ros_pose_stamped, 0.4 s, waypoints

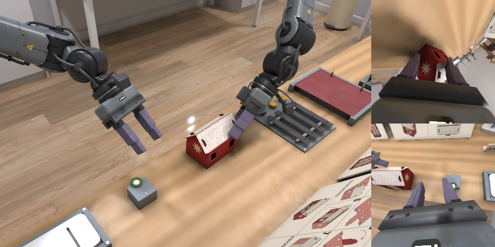R 288 -152 911, 72 20 -66, 27 -96 0, 46. L 348 76 853, 2 -73 -69, 57 -56 61, 65. Base. Camera 712 -428 1411, -55 51 -66, 65 76 4
right_pose: {position: {x: 0.2885, y: -0.1518, z: 0.9105}, orientation: {x: -0.903, y: -0.124, z: -0.407, w: 0.057}}
right_gripper: {position: 0.0456}
left_pose: {position: {x: 0.3476, y: 0.0761, z: 0.8526}, orientation: {x: 0.876, y: 0.278, z: -0.108, w: 0.381}}
left_gripper: {position: 0.0645}
base: {forward: 0.0000, left: 0.0000, turn_left: 0.000}

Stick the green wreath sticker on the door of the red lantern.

right_pose: {position: {x: 0.3005, y: -0.2069, z: 0.8926}, orientation: {x: -0.891, y: -0.129, z: -0.431, w: 0.061}}
left_pose: {position: {x: 0.3453, y: 0.0766, z: 0.8497}, orientation: {x: 0.878, y: 0.277, z: -0.109, w: 0.375}}
left_gripper: {position: 0.0640}
base: {forward: 0.0000, left: 0.0001, turn_left: 0.000}
